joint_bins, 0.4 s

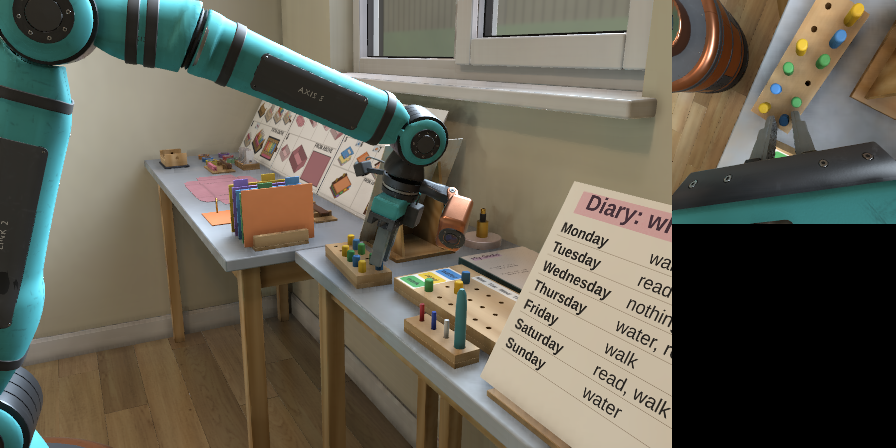R joints 23 12 102 11 78 39, 671 -208 51, -12 25 -96, 91 41 0, 21. Camera -9 -943 404, 60 75 -28, 78 -62 -2

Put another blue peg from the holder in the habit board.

128 128 129 128 127 128 50
